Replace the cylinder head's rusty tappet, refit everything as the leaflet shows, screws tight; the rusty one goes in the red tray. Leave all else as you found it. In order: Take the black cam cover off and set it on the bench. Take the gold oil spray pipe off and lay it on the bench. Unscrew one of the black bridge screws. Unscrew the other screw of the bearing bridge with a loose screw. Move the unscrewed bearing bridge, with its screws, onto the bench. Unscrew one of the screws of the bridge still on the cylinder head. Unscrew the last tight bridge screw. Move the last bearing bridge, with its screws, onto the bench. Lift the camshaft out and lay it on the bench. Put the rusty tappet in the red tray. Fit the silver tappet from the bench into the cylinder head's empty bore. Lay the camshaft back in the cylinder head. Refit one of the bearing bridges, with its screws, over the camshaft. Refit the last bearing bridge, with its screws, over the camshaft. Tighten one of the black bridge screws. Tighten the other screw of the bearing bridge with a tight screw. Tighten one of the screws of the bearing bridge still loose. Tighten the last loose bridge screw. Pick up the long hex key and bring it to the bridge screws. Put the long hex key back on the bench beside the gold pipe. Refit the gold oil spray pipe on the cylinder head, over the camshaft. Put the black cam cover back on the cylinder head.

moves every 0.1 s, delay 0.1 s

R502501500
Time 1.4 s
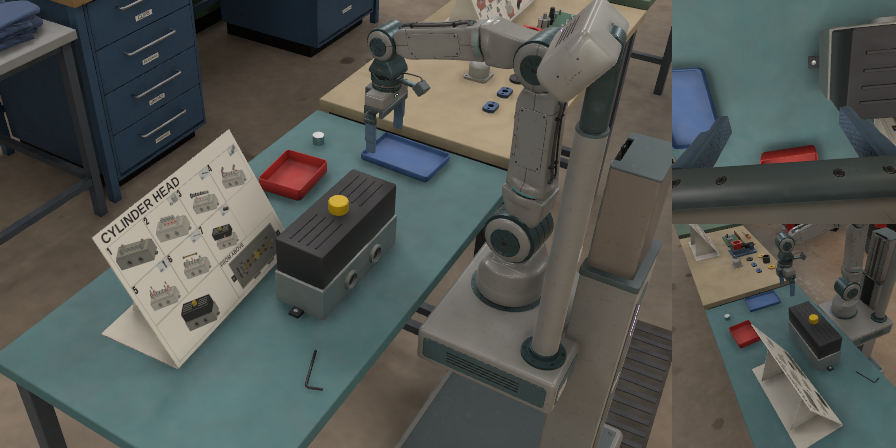C538 R531732627500600500444500417110e600657572

B496500500
B489500500
B484500500
R502499497 B488500501
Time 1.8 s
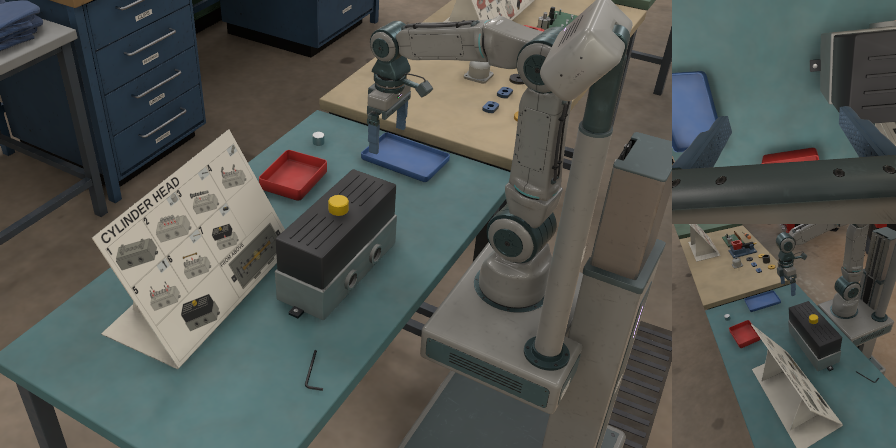C538 R534733626500600499444500417110e602657570

hold
hold
hold
hold
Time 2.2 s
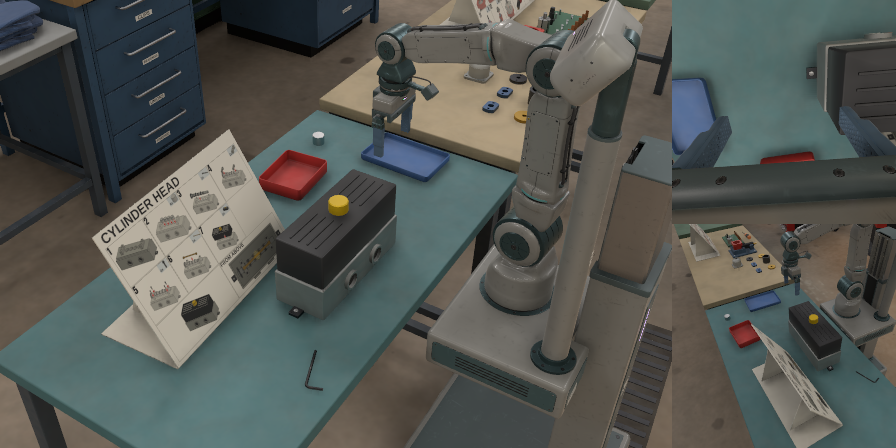C538 R535732623500600500445500417110e605657568

hold
hold
hold
hold
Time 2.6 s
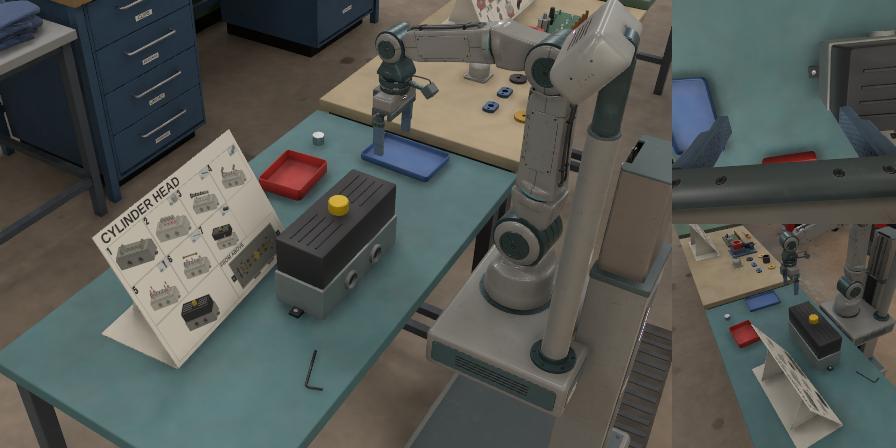C538 R536732624500600500444500417110e605657569

R502497501e493496505
R502490501e493489505
R502484500e493483505
R501480500e493480505
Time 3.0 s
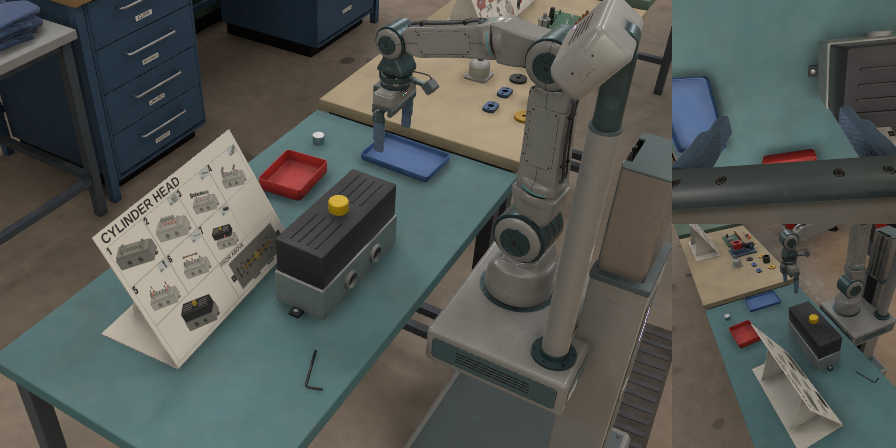C538 R536729624500600500445500417110e605655569

R501475500e493479505
R502475501e493479505
R502479501e493479505
R502481501e493479505
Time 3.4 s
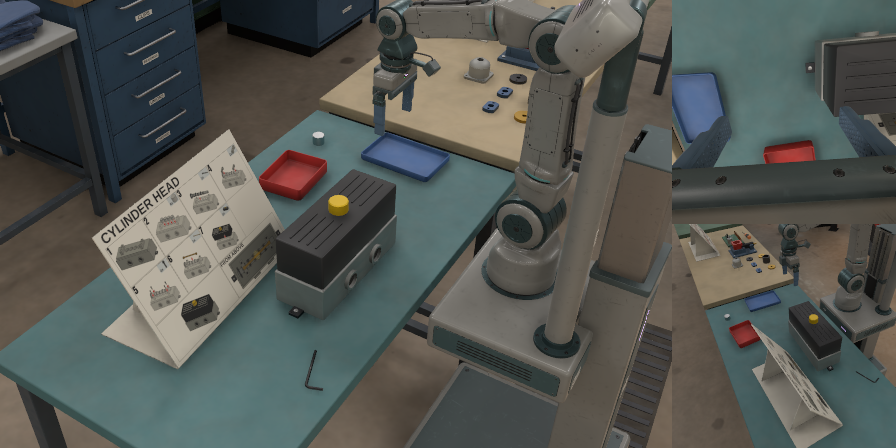C538 R536718624500600500445500417110e605646568

R502481500e493479505
R502480500e493479505
R502479500e493479505
R502479501e493479505
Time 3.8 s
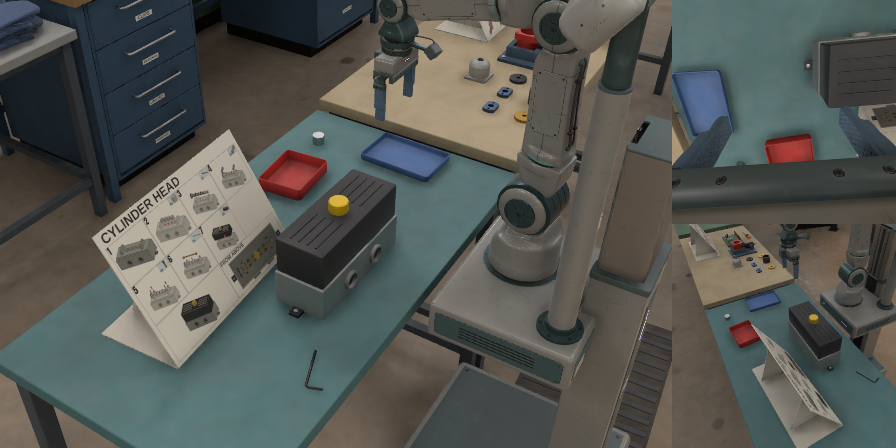C538 R536709624500600500445500417110e605637568

R502480501e492479506
R501480500e492479506
R501481500e492479506
R502480501e492479505
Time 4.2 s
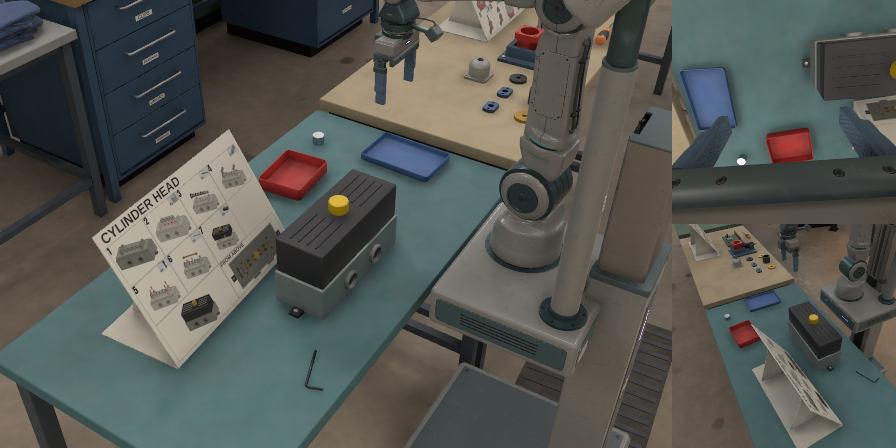C538 R535700624500600500445500417110e605628568

R503482501e492479505
R502487500e492480506
R502494500e492488507
hold
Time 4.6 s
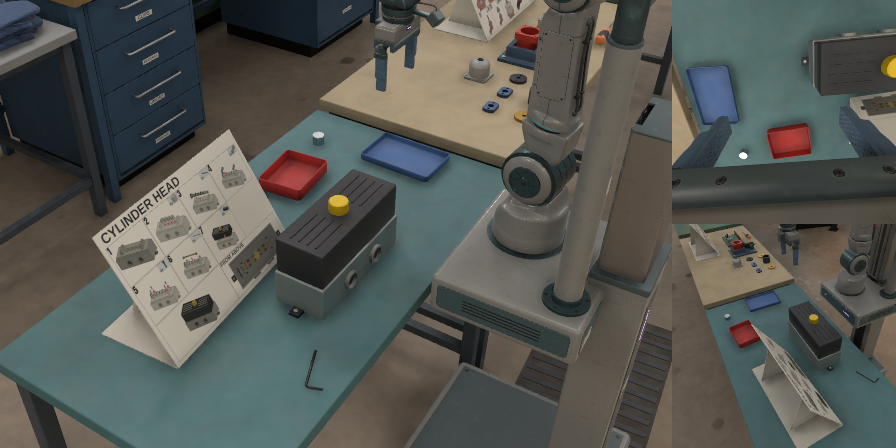C538 R535693624500600500445500417110e605619568

hold
hold
hold
R501501499500499500500
R496506492500493500500
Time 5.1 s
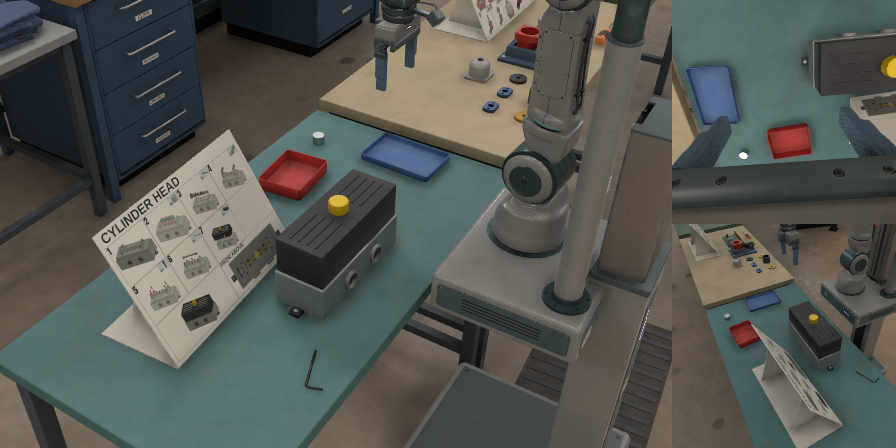C538 R535693624500600500445500417110e605618569

R491513484500485500500
R485519475500477500500
R481523468500471500500
R476527461500466501500
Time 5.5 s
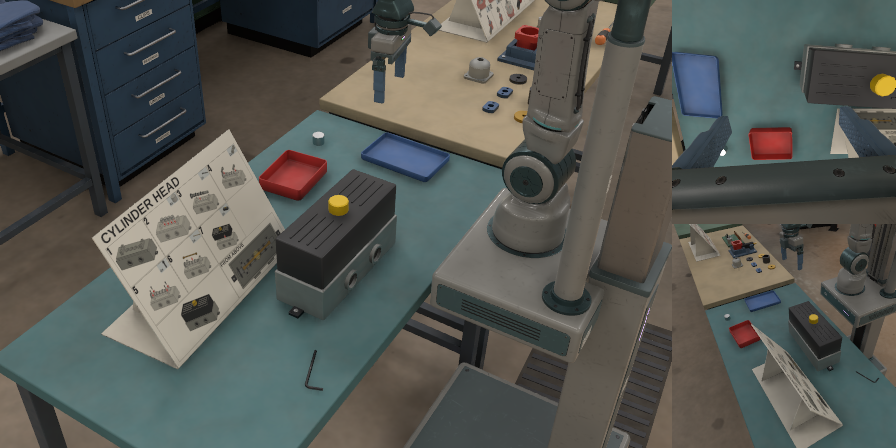C538 R531698617500600500463500407110e604618569

R473531457500462501460
R472533455500460500460
R472534455499459500460
R473535457499460501485
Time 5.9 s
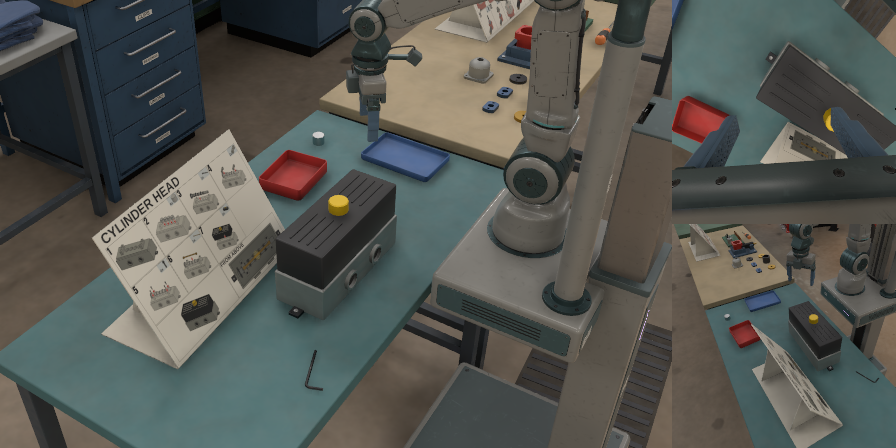C538 R519711599500600500518500402078e598618571

R475535460500462501500
R479533466500467501500
R484530474499472500500
R491525484499479500500
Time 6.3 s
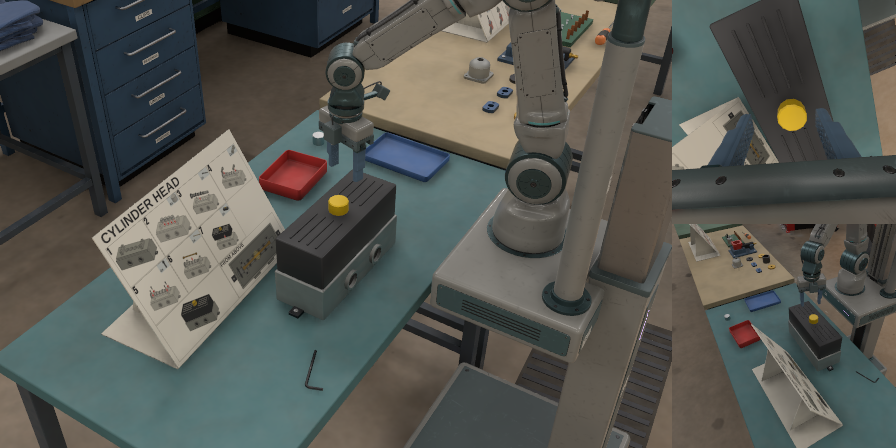C538 R507726582500600500569500427063e585620574

R496519492500486501500
R500510496500492501500
R501503499
hold
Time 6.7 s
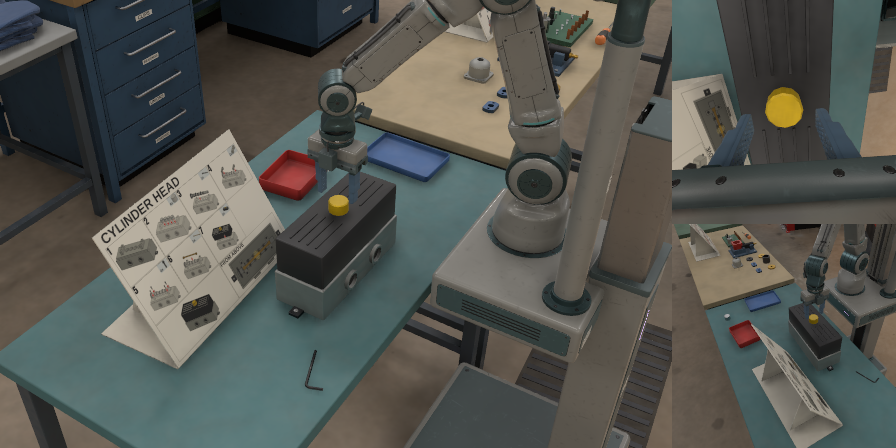C538 R504734577500600500584500446063e577622576

hold
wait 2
R503500501
hold
R503500501
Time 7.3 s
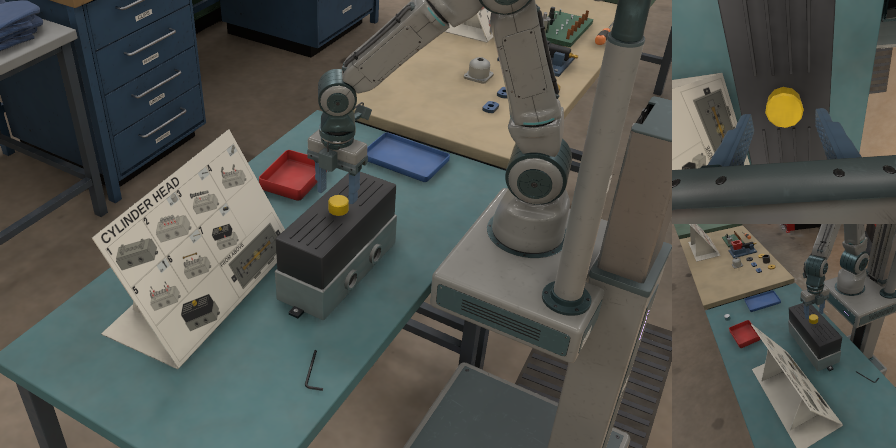C538 R504734577500600500584500446063e577622576

hold
hold
R503510502500501500500
R503519502500502500500
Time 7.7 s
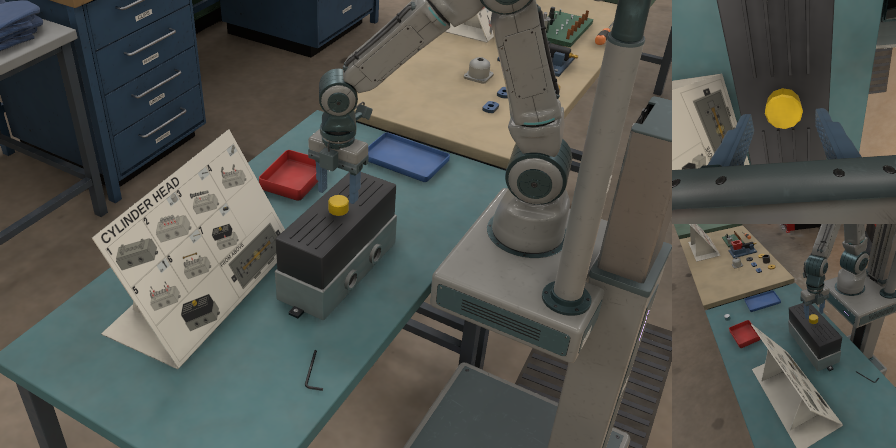C538 R504734577500600500584500446063e578622576

R502519501
R502514500500501501500
R502508500
hold
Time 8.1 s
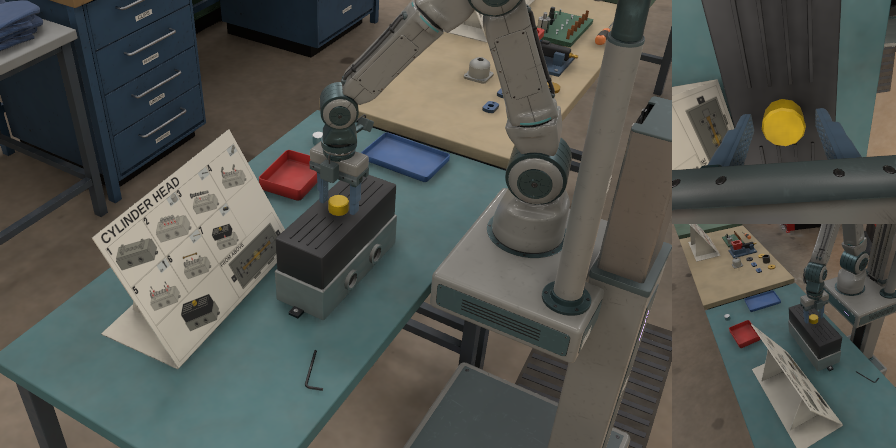C538 R505742577500600500583500444063e573623577

hold
hold
R502500500500500500460
R502500500500500500460
R502500501500500500460
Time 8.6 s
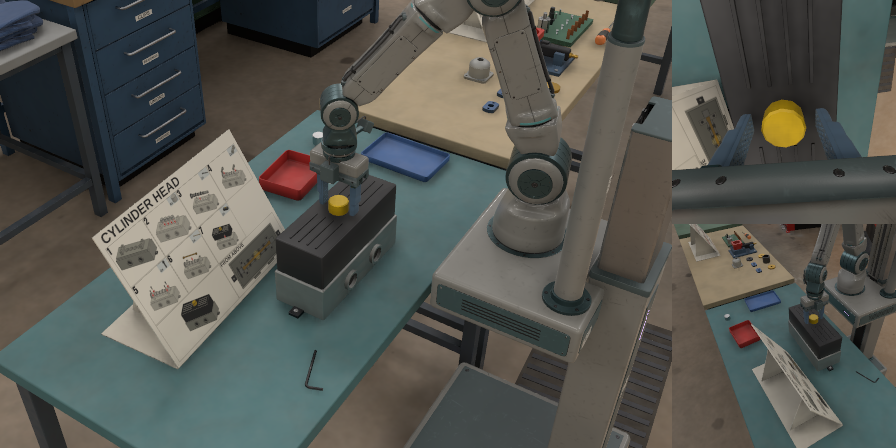C538 R505742577500600500583500444049e573623577

R502500500500500500460
hold
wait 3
R502489501
R502476501
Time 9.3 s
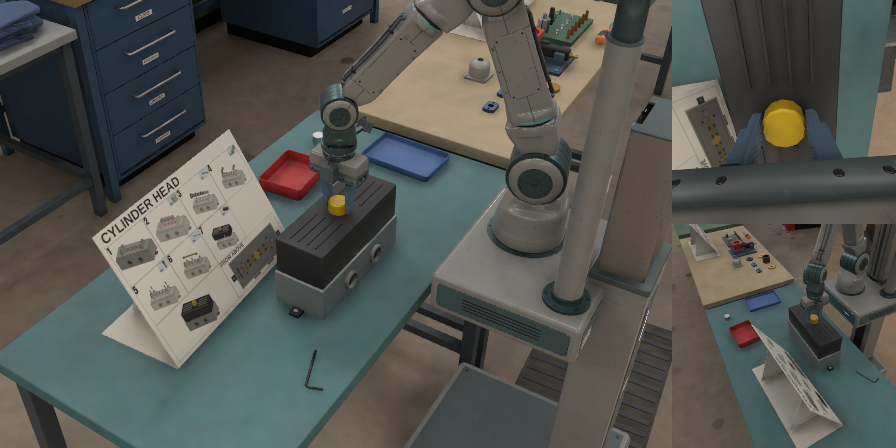C538 R505742577500600500583500444041e573623577

R503462500
R502457500
R502459501500502500500
R503466503500505500500
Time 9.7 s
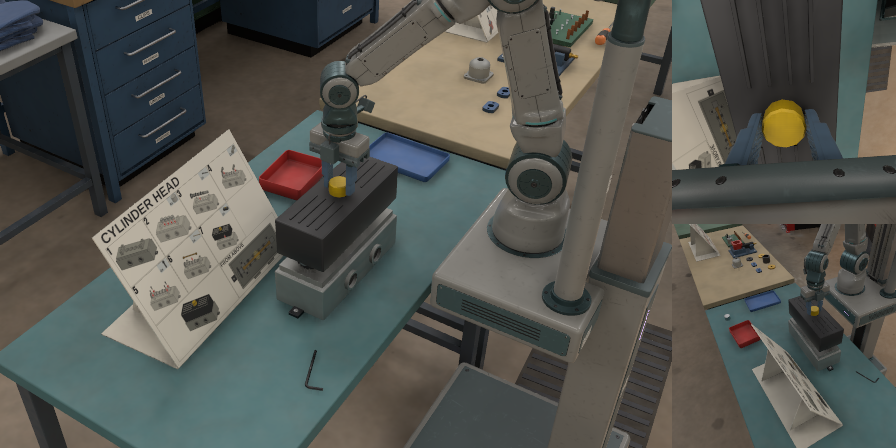C538 R505728577500600500583500444041e582621574

R507474510500513501500
R513481518500522501500
R521487529500531500500
R527492539500538500500
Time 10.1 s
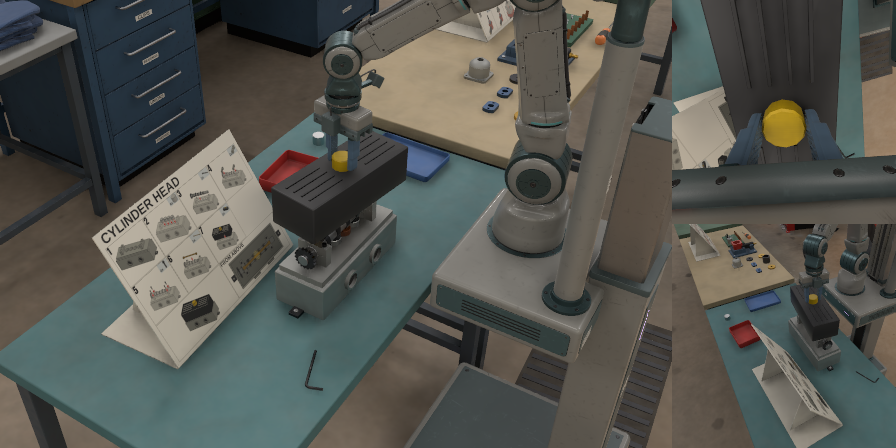C538 R507716581500600500570500429041e590619572

R531496545500541500500
R534498548500540500500
R532501545500534500500
R528504540500528500500
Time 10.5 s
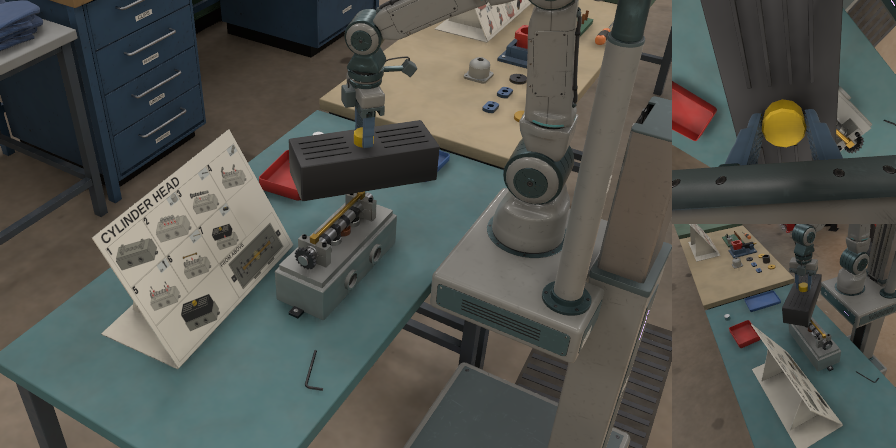C538 R520714600500600500517500401041e598618571

R525508535500523500500
R523511532500520500500
R521516529500517500500
R519520526500515500500
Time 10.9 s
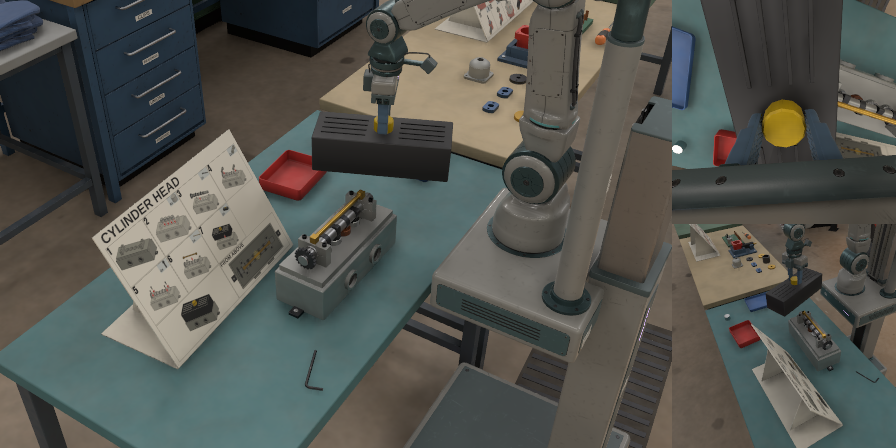C538 R531717616500600500479499402041e599618572

R517524523500513500500
R515528520500512500500
R512532517500511500500
R511536514500510500500
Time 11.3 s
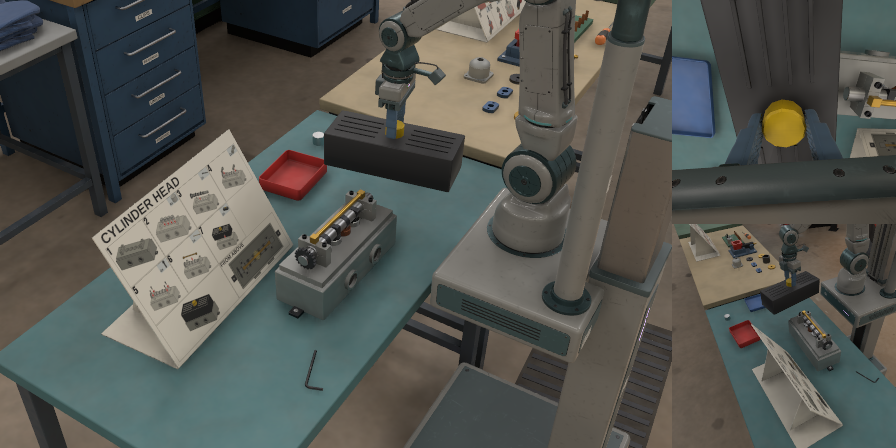C538 R537728626499600500459499409041e594619577

R509541511500509500500
R507543508500507500500
R505541505500505500500
R504537503500503500500
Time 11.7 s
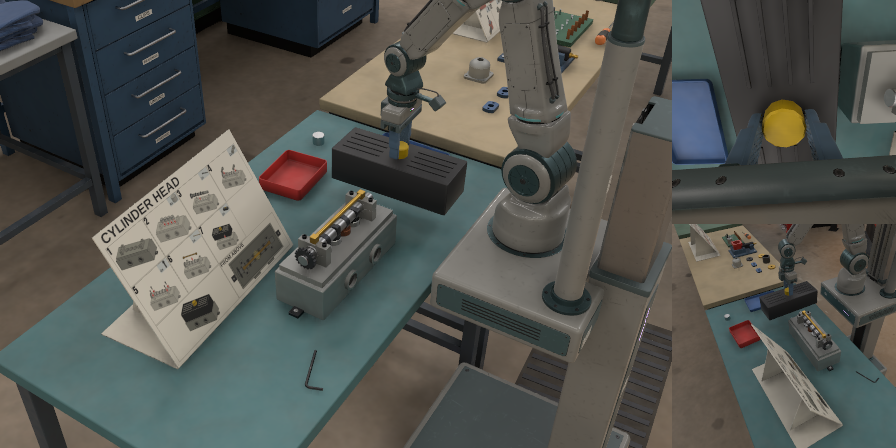C538 R541745631499600500447500416041e584622587

R503529500
R502519499
R501509497
hold
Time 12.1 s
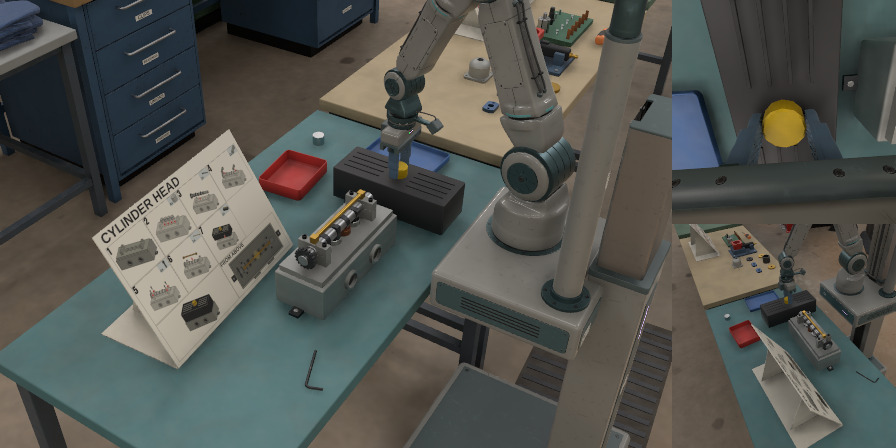C538 R541759633500600500444500417041e576626595

R502498497
hold
hold
hold
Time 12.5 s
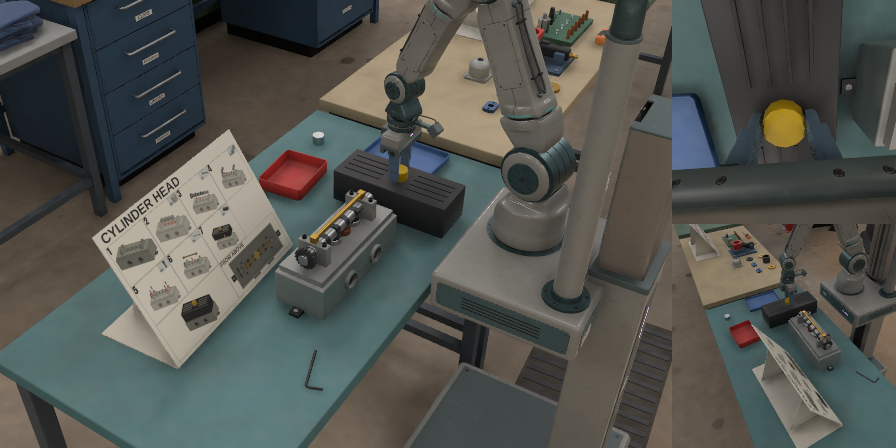C538 R541759631500600500444500417041e576626595

R501501502
R501501502
hold
hold
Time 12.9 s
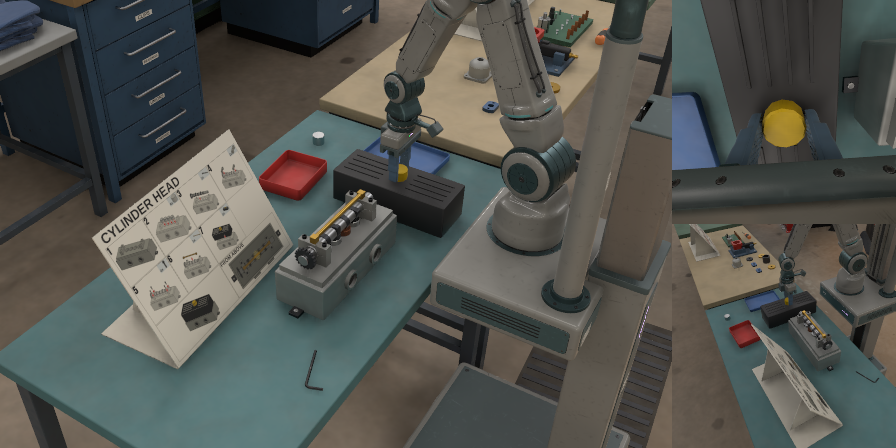C538 R541760632500600500444500417041e576626596

hold
hold
R502504499500501500500
R502507499
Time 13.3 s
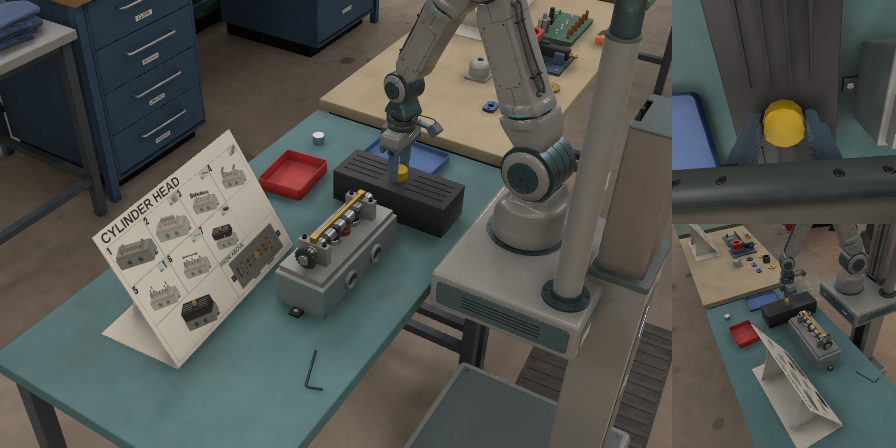C538 R541760632500600500444500417041e576626595

R501507499
R501505499
R501502499500500500500
hold
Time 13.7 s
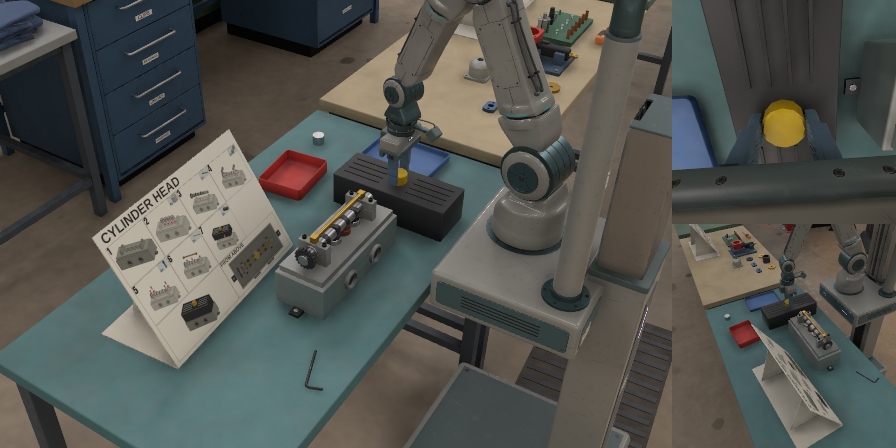C538 R541762631500600500444500417041e574627596

hold
R501500500
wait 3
R502501500500500500521
R502502500
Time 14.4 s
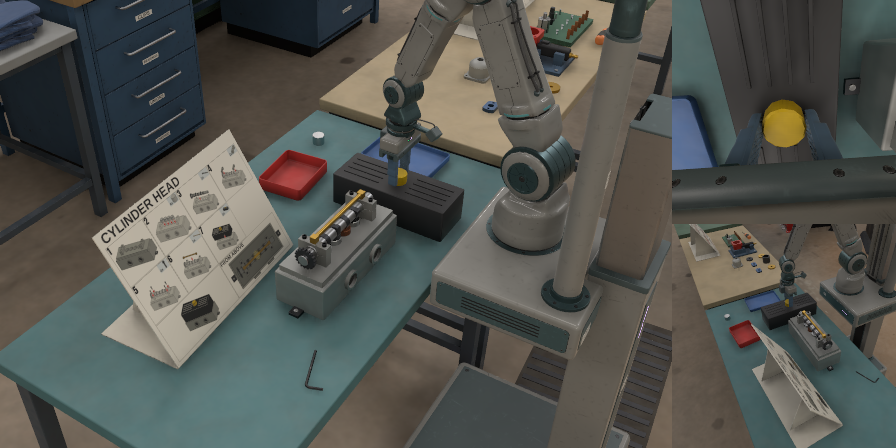C538 R541762631500600500444500417041e574627596

hold
hold
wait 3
R501501499
R501500498
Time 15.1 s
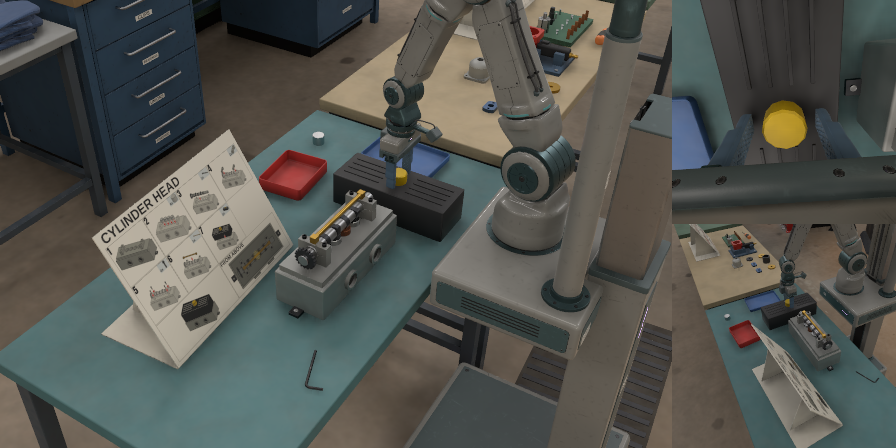C538 R541763631500600500444500417062e574627597

R501500497
hold
hold
hold
R502490500
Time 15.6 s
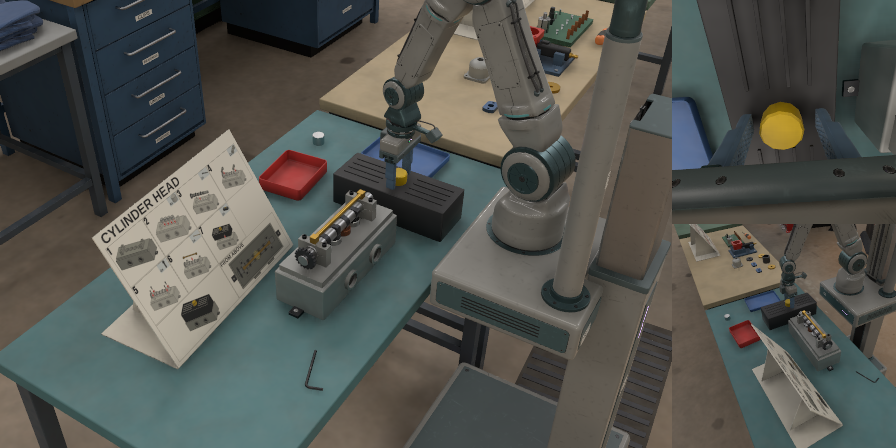C538 R541762631500600500444500417062e574627596

R501480499500499500500
R499476495500492500500
R494477490500484500500
R488477481500477500500
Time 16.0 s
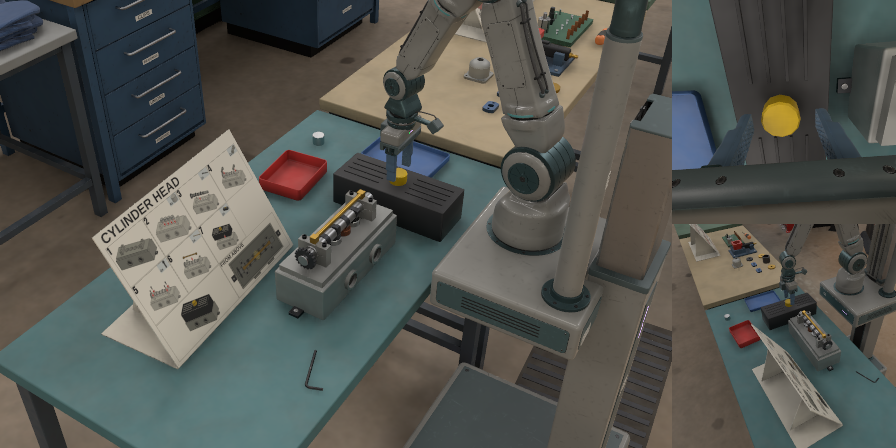C538 R541755630500600500448500415062e579624592

R482478471500471500500
R476478462500465500500
R472479457499460500463
R470481454499458500500
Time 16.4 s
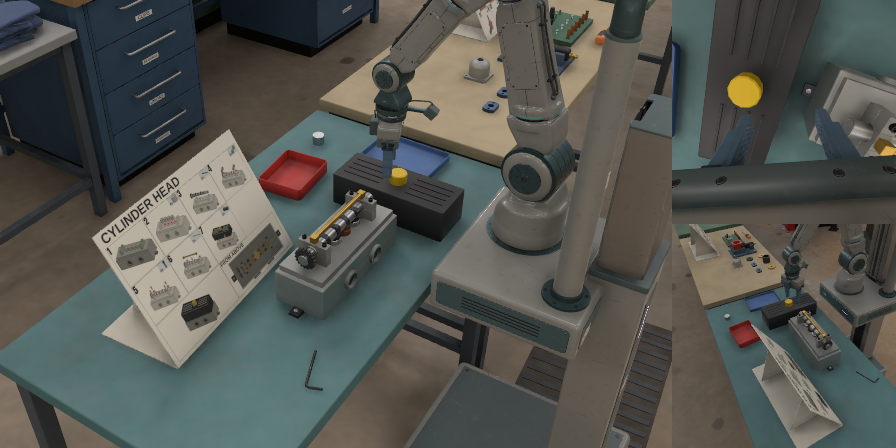C538 R533745618500600500488500401062e585621583

R470483454500459500500
R471486456500461500500
R473489461499464500500
R477495468498469501500
